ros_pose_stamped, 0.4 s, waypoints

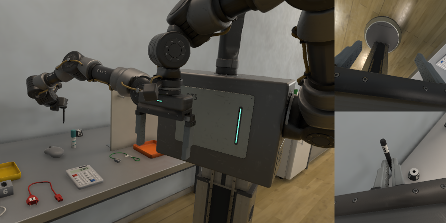R -72 -952 184, -77 -47 -44, -52 85 0, 8. L 315 -40 304, 0 0 -100, 0 -100 0, 110. Base. Camera 745 230 503, -83 -51 -23, -53 84 7
right_pose: {position: {x: -0.0716, y: -0.9525, z: 0.1837}, orientation: {x: 0.231, y: -0.816, z: 0.143, w: 0.510}}
right_gripper: {position: 0.0078}
left_pose: {position: {x: 0.3146, y: -0.0396, z: 0.3045}, orientation: {x: -1.000, y: 0.000, z: 0.000, w: 0.000}}
left_gripper: {position: 0.1100}
base: {forward: 0.0000, left: 0.0000, turn_left: 0.000}

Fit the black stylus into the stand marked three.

right_pose: {position: {x: -0.0690, y: -0.9502, z: 0.1768}, orientation: {x: 0.226, y: -0.788, z: 0.157, w: 0.551}}
right_gripper: {position: 0.0000}
left_pose: {position: {x: 0.3145, y: -0.0388, z: 0.3045}, orientation: {x: -1.000, y: 0.000, z: 0.000, w: 0.000}}
